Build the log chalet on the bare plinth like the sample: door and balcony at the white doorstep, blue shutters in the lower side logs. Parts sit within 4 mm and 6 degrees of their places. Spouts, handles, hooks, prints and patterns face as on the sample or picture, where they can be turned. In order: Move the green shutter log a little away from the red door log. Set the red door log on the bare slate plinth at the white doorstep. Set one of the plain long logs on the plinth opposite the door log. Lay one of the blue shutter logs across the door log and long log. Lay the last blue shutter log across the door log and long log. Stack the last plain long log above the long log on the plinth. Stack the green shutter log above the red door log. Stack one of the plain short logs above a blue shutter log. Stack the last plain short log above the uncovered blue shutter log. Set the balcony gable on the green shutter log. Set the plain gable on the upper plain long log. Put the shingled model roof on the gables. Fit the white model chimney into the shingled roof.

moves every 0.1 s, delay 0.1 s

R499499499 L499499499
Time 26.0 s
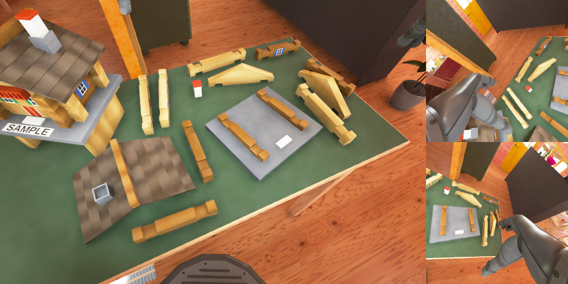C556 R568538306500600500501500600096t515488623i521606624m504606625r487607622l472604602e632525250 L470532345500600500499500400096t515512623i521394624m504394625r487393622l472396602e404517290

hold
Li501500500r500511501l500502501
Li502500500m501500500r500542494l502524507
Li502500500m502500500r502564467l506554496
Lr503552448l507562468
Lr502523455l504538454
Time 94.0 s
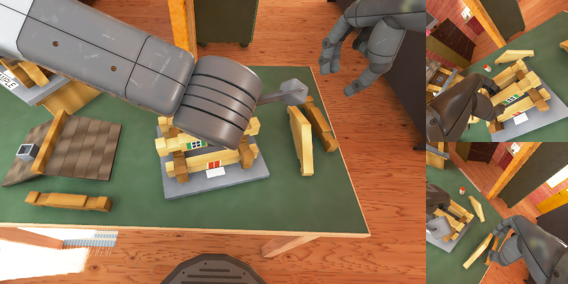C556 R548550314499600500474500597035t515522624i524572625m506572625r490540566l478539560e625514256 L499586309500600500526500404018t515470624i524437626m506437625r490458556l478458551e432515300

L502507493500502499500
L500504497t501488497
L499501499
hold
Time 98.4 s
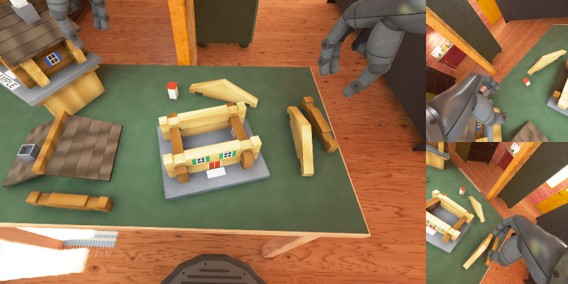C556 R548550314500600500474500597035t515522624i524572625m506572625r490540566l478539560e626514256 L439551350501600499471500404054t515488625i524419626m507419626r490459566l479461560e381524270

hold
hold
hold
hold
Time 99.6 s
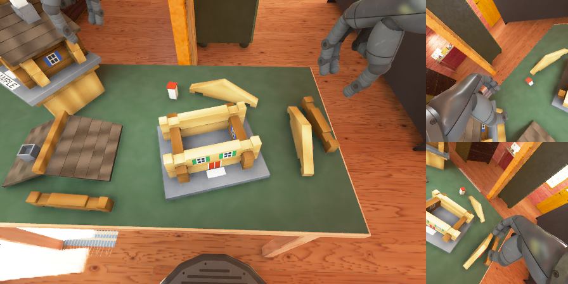C556 R548550314499600500474500597035t515522624i524572625m506572625r490540566l478539560e623514255 L438550350500600500470500405054t515488625i524419626m507419626r490459566l479461560e379524269

B480540500
L493499496500500499500 B478544500
B479542500
B485531500
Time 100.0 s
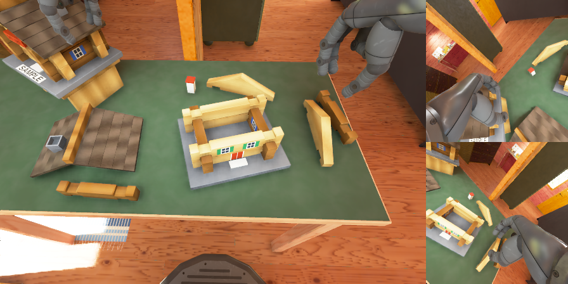C556 R548550314500600500474500596035t515522624i524572625m506572625r490540566l478539560e624514255 L438550350501600500470500405054t515488625i524419626m507419626r490459566l479461560e380524270

B492516500
hold
hold
hold
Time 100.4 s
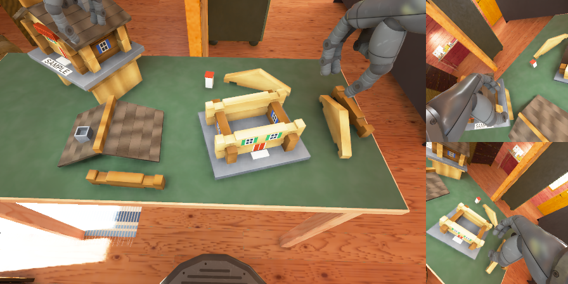C556 R549550315500600500474500597035t515522624i524572625m506572625r490540566l478539560e628515256 L440551351501600500470500405054t515488625i524419626m507419626r490459566l479461560e383524272

hold
hold
hold
hold
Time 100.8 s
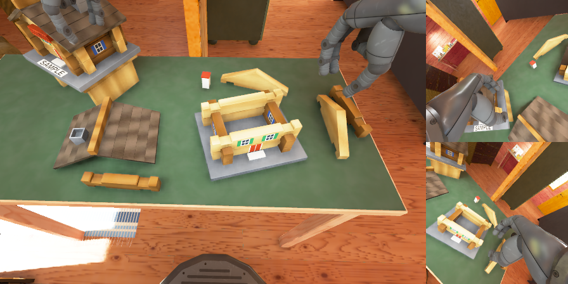C556 R548550314500600500474500597035t515522624i524572625m506572625r490540566l478539560e626514256 L439551350500600500470500405054t515488625i524419626m507419626r490459566l479461560e381524271

hold
R493503498
R482507495500501501500
R468513493500502502500
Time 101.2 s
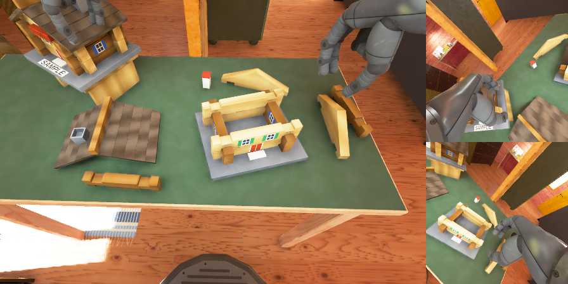C556 R546551314499600500474500597035t515522624i524572625m506572625r490540566l478539560e624513258 L439550350500600500470500405054t515488625i524419626m507419626r490459566l479461560e381524271

R457518491499504503500
R451521490499504503500e466478531
R450522490500505503500e462478532
R450522490500505504500e457480532
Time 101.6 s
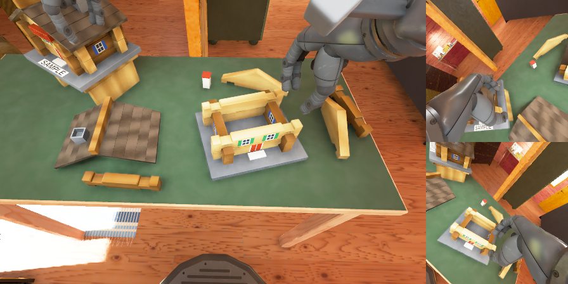C556 R532558311496600499478500598035t515522624i524572625m506572625r490540566l478539560e616508266 L439551350500600500470500405054t515488625i524419626m507419626r490459566l479461560e381524271

R451522490499505505500e454485533
R451522490499506505500e450488533
R452521490500506505500e447492531
R452522490500506505500e445495528
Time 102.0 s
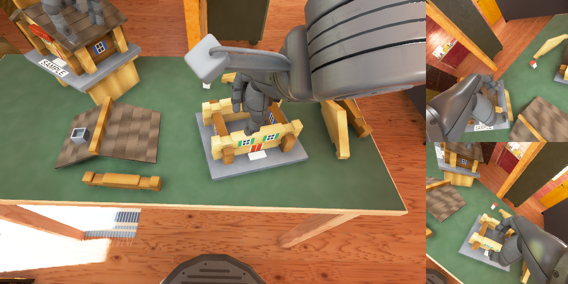C556 R512567307491600498485500599035t515522624i524572625m506572625r490540566l478539560e597501279 L439551350500600500470500405054t515488625i524419626m507419626r490459566l479461560e381524271

R452521490500506506500e443499525
R452522490500506505500e441502522
R451522490500506505500
R451522490500506505500
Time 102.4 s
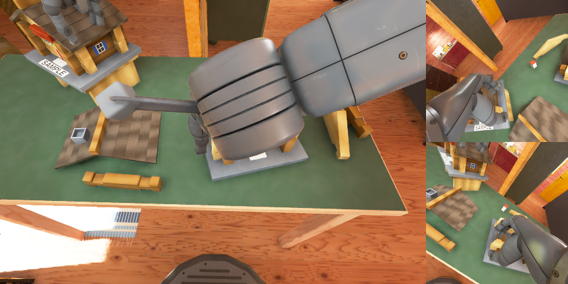C556 R489577303484599499494500600035t515522624i524572625m506572625r490540566l478539560e568500291 L439551350500600500470500405054t515488625i524419626m507419626r490459566l479461560e382524271

R452521490500505505500
R452522490500505505500e447531517
R453524490500505504500e451548521
R455527491500504504500e456561521 Le500500500
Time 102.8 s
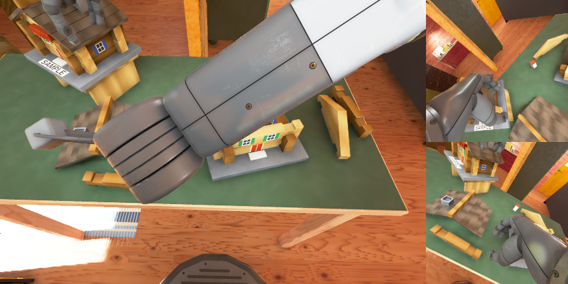C556 R469586299478598500502500600035t515522624i524572625m506572625r490540566l478539560e546512298 L439550350500600500470500405054t515488625i524419626m507419626r490459566l479461560e382524271

R458527492501504504500e461561515 L501498499
R469525493e470555509
R482519496e483541505
R493511498e492523502
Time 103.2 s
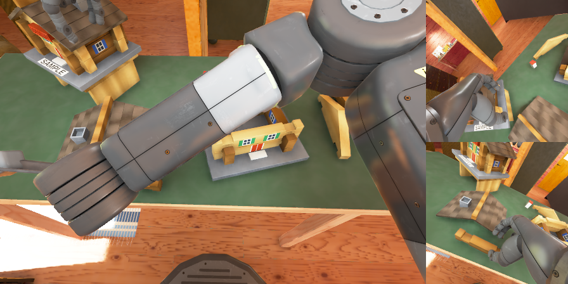C556 R454597296475597501506500600035t515522624i524572625m506572625r490540566l478539560e534533302 L439550350500600500470500405054t515488625i524419626m507419626r490459566l479461560e382524270

hold
R501500499500500501500
hold
hold
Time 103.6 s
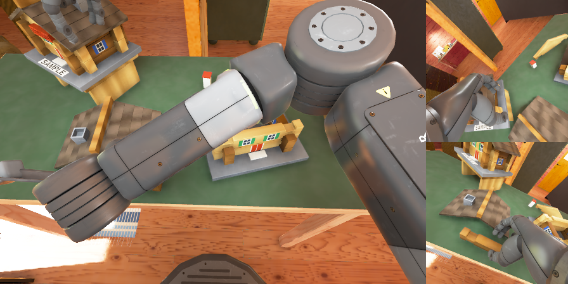C556 R453599296474597502507500600035t515522624i524572625m506572625r490540566l478539560e534535302 L439550350500600500470500405054t515488625i524419626m507419626r490459566l479461560e382524270

R498507499e498511501
R496515499e495525501
R495519499e495533501
R496518500e496532500
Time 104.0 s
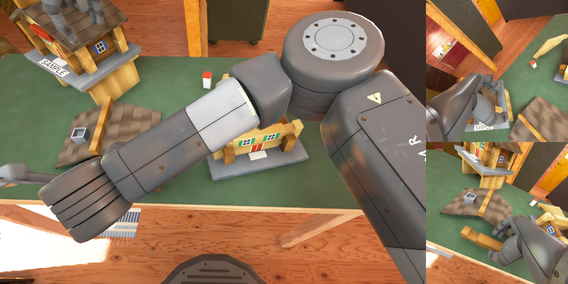C556 R452603296474597501506500600035t515522624i524572625m506572625r490540566l478539560e533543303 L439551350500600500470500405054t515488625i524419626m507419626r490459566l479461560e382524270

R498511500e497521500
hold
R501499499
hold
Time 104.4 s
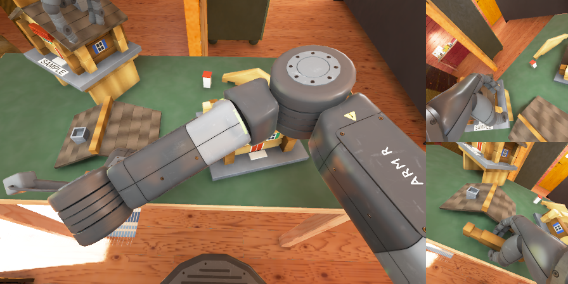C556 R451607296474597501507500600035t515522624i524572625m506572625r490540566l478539560e532548302 L439550350500600500470500405054t515488625i524419626m507419626r490459566l479461560e382524270

hold
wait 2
R502499499
hold
hold
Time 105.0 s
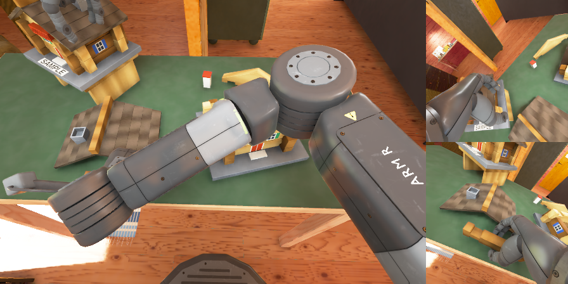C556 R451607296474597501506500600035t515522624i524572625m506572625r490540566l478539560e533548302 L439550350500600500470500405054t515488625i524419626m507419626r490459566l479461560e382524270

hold
Rt500502500i500498500m500498500
Rt500508500i500492500m500492500
Rt501503500i499499500m500499500
Rt502517496i499492498m500493498r500500498l501501498
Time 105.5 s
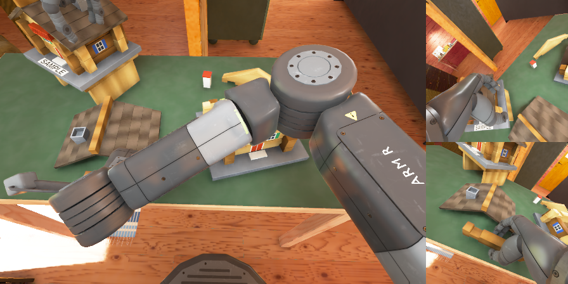C556 R451607296474597501506500600027t515526624i524568625m506568625r490540566l478539560e533548302 L439550350500600500470500405054t515488625i524419626m507419626r490459566l479461560e382524270

Rt500502500i500497500m500497500r500500501l501500500
Rt500501501r500500501
Rt500506498i499497499m500497499r500500501l501500500
Rt503525491i498490497m499491496r500500497l500500498
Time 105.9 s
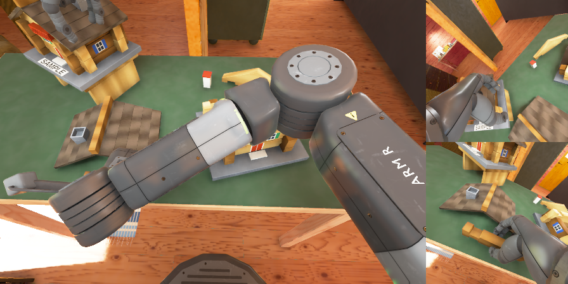C556 R451607296474597502507500600021t515529624i524565625m506565625r490540566l479539560e533548302 L439550350500600500470500405054t515488625i524419626m507419626r490459566l479461560e382524270

R501499500t505538480i497483493m499484492
R502495499i498482493r500500497l501500497e501503500
R504490499500501500500t505537481i498479492m499481491r500500497e503506500
R508481499500502500500t504535482i498478492l501501497e506506501
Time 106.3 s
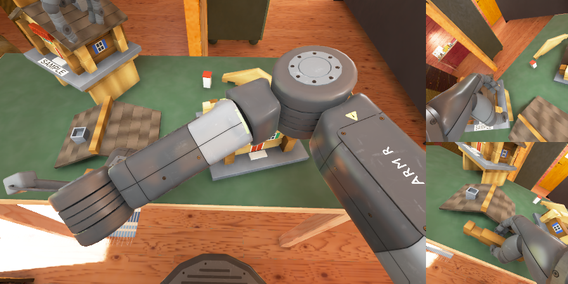C556 R452606296474597502507500600017t516534623i523566625m505565624r490540562l479539556e534549303 L439550350500600500470500405054t515488625i524419626m507419626r490459566l479461560e382524270

R513473499500504500500t504534483r500500497e507496502
R522470498500509500500t503532484i497481493m501483492r500500497l500500498e509484503
R530471499501514500500t503530486i498483494m501485494l500500498e510479503
R535476499501518500500t502528488i498484495m501486495r500501497l500500498e510473501
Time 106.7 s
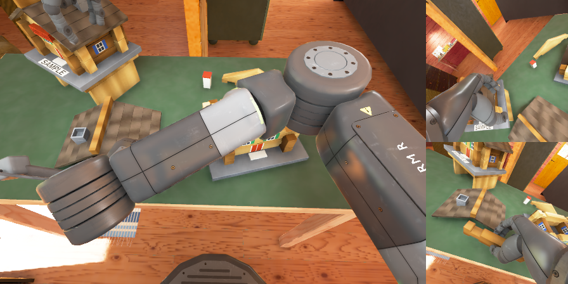C556 R458597296474596504515500599017t516533623i523565625m506565624r490540559l479540554e536547303 L439551350500600500470500405054t515488625i524419626m507419626r490459566l479461560e382524270

R537482499500519500500t502526489i499485495m500487495l500501498e511469500
R536486499500519500500t502524490i498486495e509465497
R535490500500520499500t502523491i498487496m499488495r500501499l500501499e510466497
R533490503500520499500t502522492l500501499e509467495
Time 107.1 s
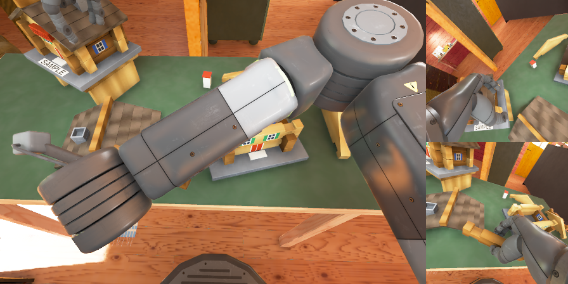C556 R473590297476596512543500590017t516533623i523565625m507565625r490541557l478541552e542532303 L439550350500600500470500405054t515488625i524419626m507419626r490459566l479461560e382524270

R532490505499520500500t502521492i499488496m499489495r500501499e512479497
R531490509499520500500t502522492r499501499e513479496
R529491512500519500500t502523491r499501499e513481496
R527490515500519499500t502525490i498487496m500488495
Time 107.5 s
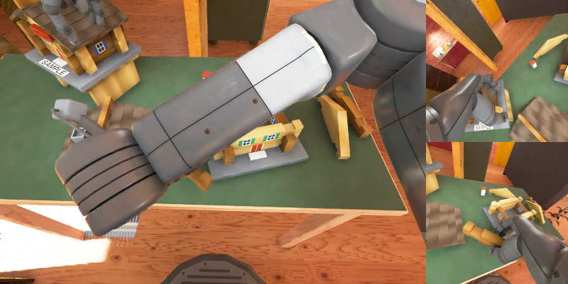C556 R485586301480596517566500575017t516532623i523565625m506565624r490542556l478541551e547523302 L439551350500600500470500405054t515488625i524419626m507419626r490459566l479461560e382524270

R525490517500519499500t502526489i498486496
R523490521500519500500t502527489m500487495r500501500e512486497
R522491524500519500500e510475491
R521491527500519500500e507470488
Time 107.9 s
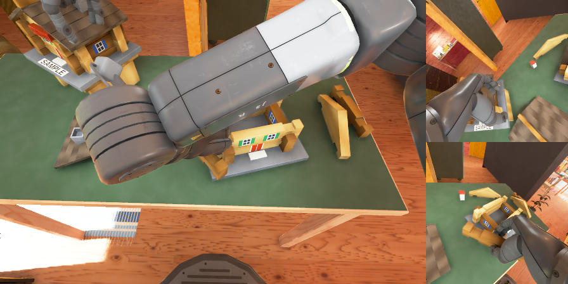C556 R495582309486597522583500555017t515532623i523565625m507565625r490543556l478541551e553516300 L439550350500600500470500405054t515488625i524419626m507419626r490459566l479461560e382524270

R521491528500519500500t503525490e505473488
R521494531501518500500e505487494
R521498533501517500500t502523491i499488496m499488495e506500500
R517505528500513500500
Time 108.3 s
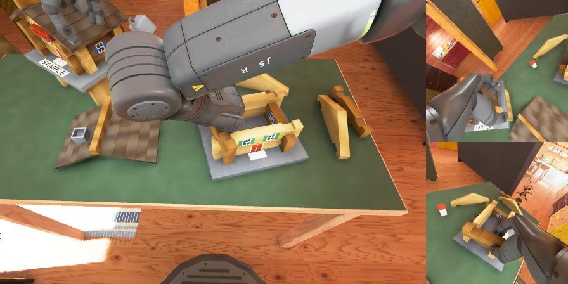C556 R503581322491596525595500532017t515532623i523564625m507565625r490543556l478541551e556511298 L439550350500600500470500405054t515488625i524419626m507419626r490459566l479461560e382524270

R511508520500509500500m499489495
R505507509t502522491i498489496
R501504502t502522492
hold
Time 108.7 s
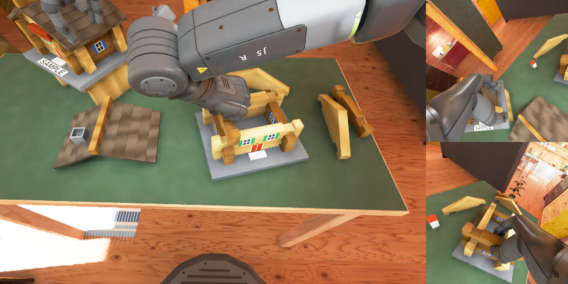C556 R506583327494597525597500524017t515532623i524564625m507565625r490543556l478541551e556513299 L439550350500600500470500405054t515488625i524419626m507419626r490459566l479461560e382524270

Rt503524491i498488496
hold
hold
R499501498500501499500
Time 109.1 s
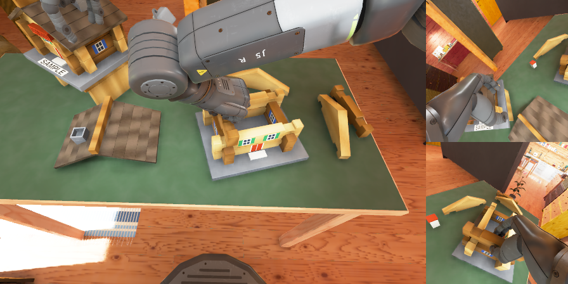C556 R505584327494597525597500525017t516532623i523565625m507565624r490543556l478541551e556513299 L439550350500600500470500405054t515488625i524419626m507419626r490459566l479461560e382524270

R498504498500501498500
R498507498
R500510499t503525490i499487496m499488495
R501511499
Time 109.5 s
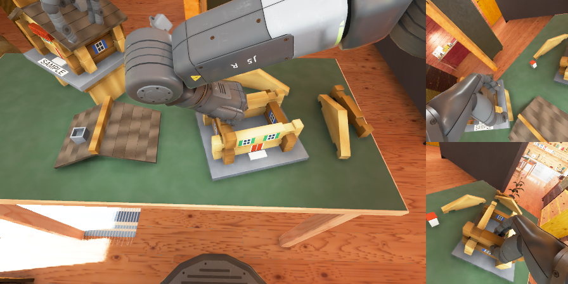C556 R505587327496597525597498524017t516532623i523565625m507565624r490543556l478541551e554515300 L439550350500600500470500405054t515488625i524419626m507419626r490459566l479461560e382524270

R501511499
R501508499
R501505499
R501502499
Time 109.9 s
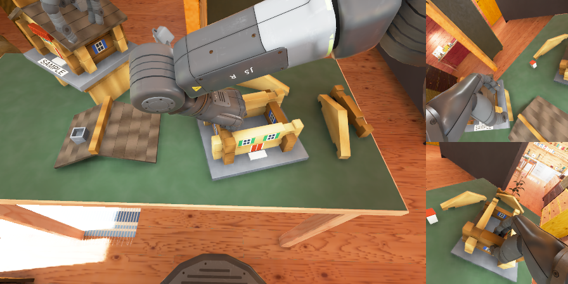C556 R505591327496597525597498524017t516532623i524564625m507565624r490543556l478541551e553517300 L439550350500600500470500405054t515488625i524419626m507419626r490459566l479461560e382524270

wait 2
R501500499t502519493i499491497m499491496
R501499499t500506498i500497499m500497499
Rt500499500i500501500m500501500
R501498499t500499500i500501500m500501500
R501494498t500499500i500502500m500502500
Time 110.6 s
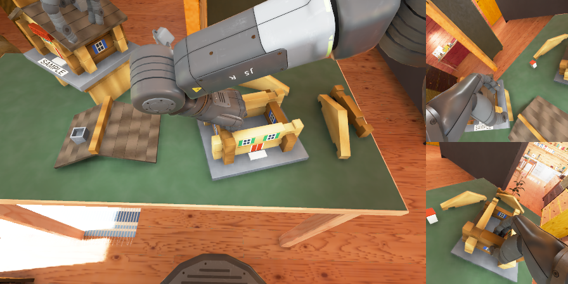C556 R505591327496597525597498524020t516530624i524566625m507566625r490543556l478541551e553517301 L439550350500600500470500405054t515488625i524419626m507419626r490459566l479461560e382524270

R501489497t500498500i500502500m500502500
R503480495t500496500i500504500m500504500
R507474495t500497500i500503500m500503500e506477490
R523473499498501500500t500496500i500501500m500501500r500498503l500500503e517471486
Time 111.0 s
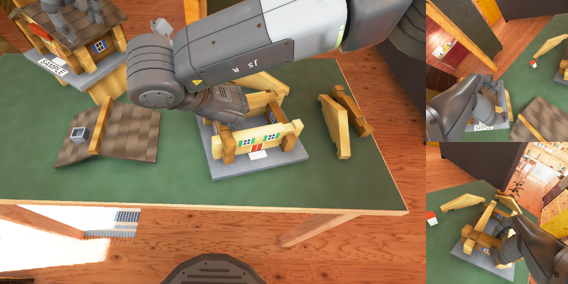C556 R505586326496597525597498524027t516527624i524569625m507569625r490543556l478541551e554515300 L439550350500600500470500405054t515488625i524419626m507419626r490459566l479461560e382524270

R539477504497501500500r500499503l500499503
R552489509496501499500t499497500i499500500m500500501r500498506l501498506
R556499514496501499500t499498501l501499504
R557507515495502499500i500501500l500500503
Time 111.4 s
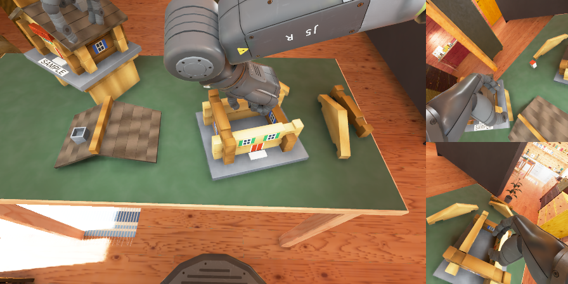C556 R521579329496598522597499523030t515524624i524570625m507570625r490541561l478540555e566507295 L439550350500600500470500405054t515488625i524419626m507419626r490459566l479461560e382524270

R556509515495502499500r500500502l500500502
R556509515495501499500r500500502e541507490
R556509515495501499500r500500502e538508489
R557509516495501499500r500500502l501500501e536509488
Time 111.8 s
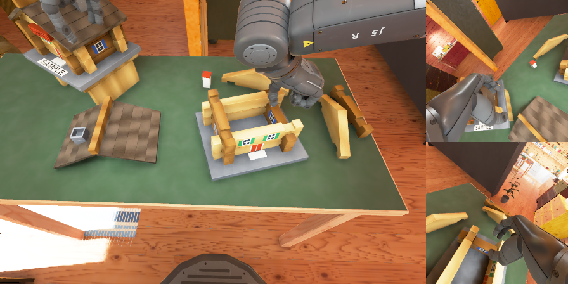C556 R546583336498599513598499521032t515523625i524570625m507570626r490541564l478540558e588510291 L439550350501600500470500405054t515488625i524419626m507419626r490459566l479461560e381524270

R556510516495502499500e533512489
R556510516496502499500e532515489
R556510516496502499500l500499501e530517489
R556511515495501499500e526515489
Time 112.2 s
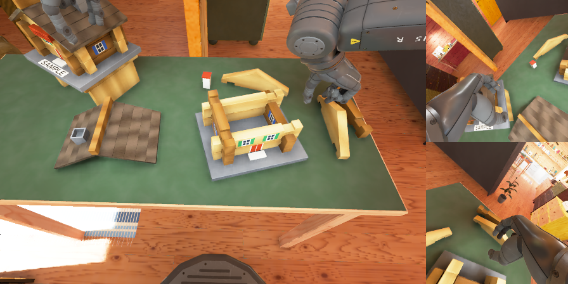C556 R568588343499600507598500519032t515523625i524570625m507570626r490541565l479539559e601516287 L439551350500600500470500405054t515488625i524419626m507419626r490459566l479461560e381524270

R556512515496501499500
R554514515497501499500
R550519513497501500500
R536519510498501500500
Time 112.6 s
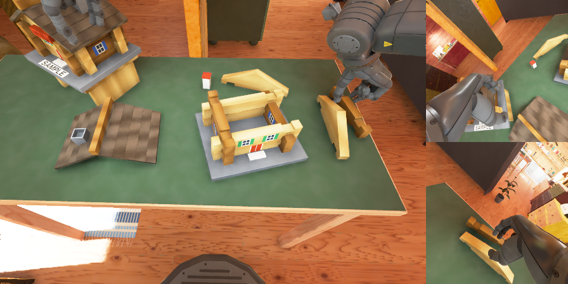C556 R589594349500600501598500518032t515523625i524570625m507570626r490541565l478539560e609522283 L439551350500600500470500405054t515488625i524419626m507419626r490459566l479461560e381524270

R521518506
R508511502500500499500
hold
hold
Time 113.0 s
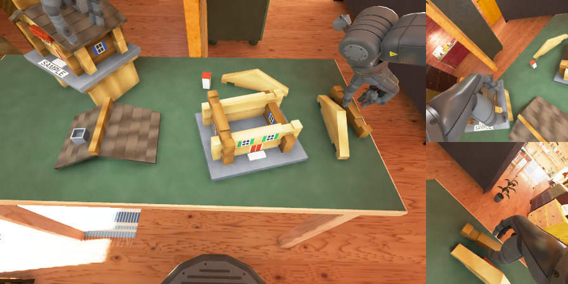C556 R595600351500600499599500517032t515523625i524570625m507570626r490541565l478539560e610525283 L439551350500600500470500405054t515488625i524419626m507419626r490459566l479461560e381524270

R500498499
hold
hold
hold
R499498499
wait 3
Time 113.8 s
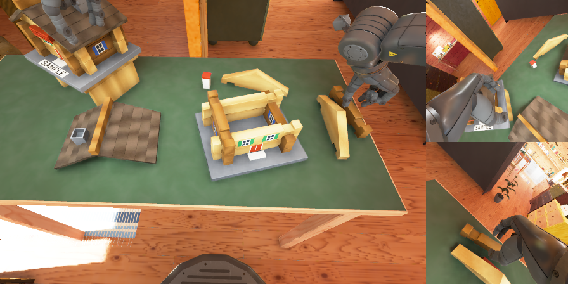C556 R595599351500600500599500517032t515523625i524570625m507570626r490541565l478539560e610525284 L439551350500600500470500405054t515488625i524419626m507419626r490459566l479461560e381524270

R500496499
R500491499
R500481499
R500476497
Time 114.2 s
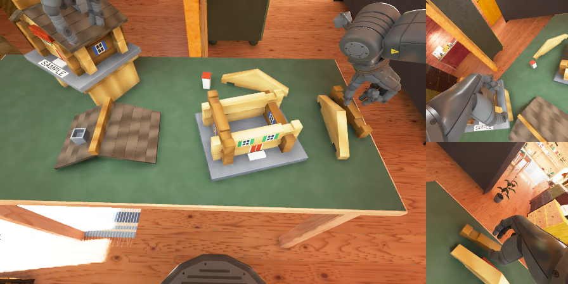C556 R595596351500600500599500517032t515523625i524570625m507570626r490541565l478539560e610524283 L439551350500600500470500405054t515488625i524419626m507419626r490459566l479461560e381524270

R501488491
R502504485
R502517487
R501519493
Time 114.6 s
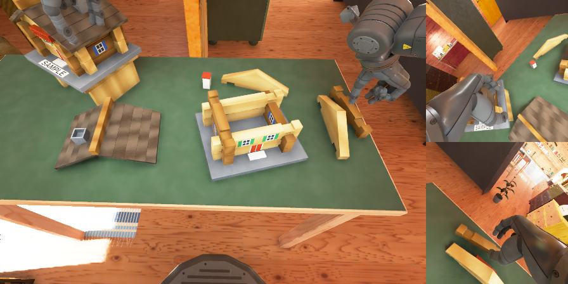C556 R595595348500600500599500517032t515523625i524570625m507570626r490541565l478539560e612523281 L439551350500600500470500405054t515488625i524419626m507419626r490459566l479461560e381524270

R501513497
hold
hold
hold
R500506499501499501500e503510500
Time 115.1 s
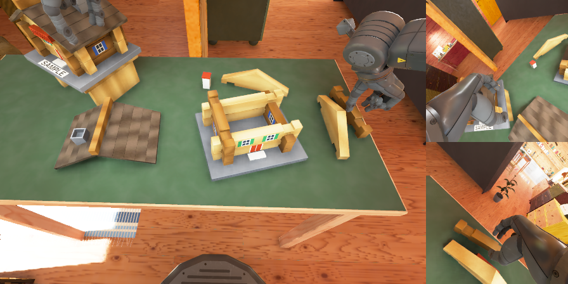C556 R596599347500600500599500517032t515523625i524570625m507570626r490541565l478539560e613525281 L439551350500600500470500405054t515488625i524419626m507419626r490459566l479461560e381524270

R500514499e505517501
R500519498e504518502
R500517499
R500511499
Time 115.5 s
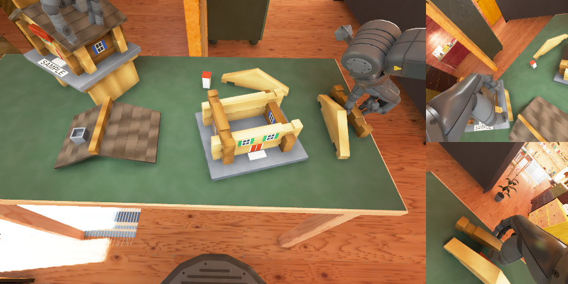C556 R595605346499600500598501518032t515523625i524570625m507570626r490541565l478539560e614531281 L439550350500600500470500405054t515488625i524419626m507419626r490459566l479461560e381524270

R500504499
hold
hold
Rt500506500i500496501m500494500
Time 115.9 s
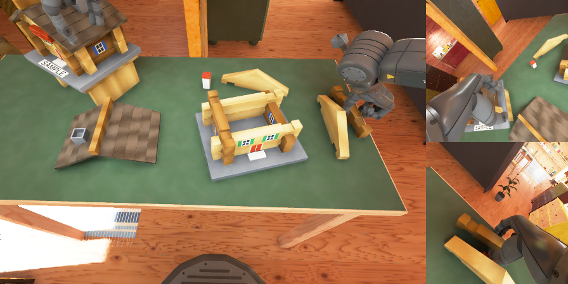C556 R595607346499600500598501518032t515523625i524570625m507570626r490541565l478539560e615532281 L439551350500600500470500405054t515488625i524419626m507419626r490459566l479461560e381524270

hold
Ri500495500m500494500
Ri500498499m500498499
Rt501510497i499494498m499494497r500500499l501501499
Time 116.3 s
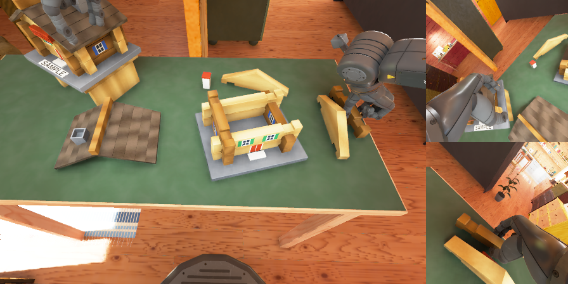C556 R595607346499600500598501518022t515528625i524566626m507565626r490541565l478539560e614532281 L439551350500600500470500405054t515488625i524419626m507419626r490459566l479461560e381524270

Rt502522493i498489497m499490496r500500497l501500497
Rt503531487i498485495m499486493
Ri498485495m499485494r500500497l501500497
R500497499t503529488r500500497l501501497
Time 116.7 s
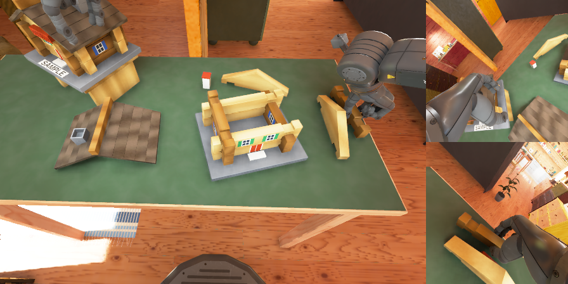C556 R595607346499600500598501518017t515531624i523564625m506563625r490541563l479539557e614532281 L439551350500600500470500405054t515488625i524419626m507419626r490459566l479461560e381524270

R500493499t503527489
R499484499t503525490i498486495m500487494r500500497l500500498
R498473499t502523491i499488496m501488495l500500498
R491462497t502521493i499489497m501489496r500501497l500500498
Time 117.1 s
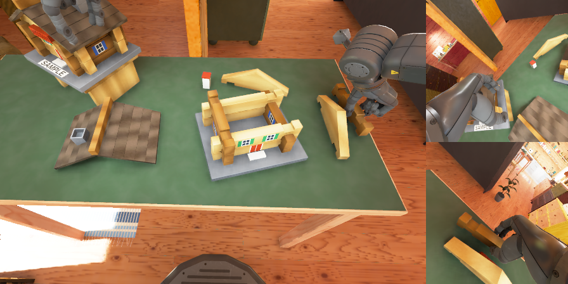C556 R595602346499600500598500518017t515531624i523564625m506563625r490540559l479540554e615529280 L439551350500600500470500405054t515488625i524419626m507419626r490459566l479461560e381524270

R480455494500499500500t501519493i499490497m500490496l500501498
R467457492t501518494m499491496r500501498
R457464489500498500500t501516495i499491498r500501498l500501499
R450475487500498500500m499492497l500501499e478481512
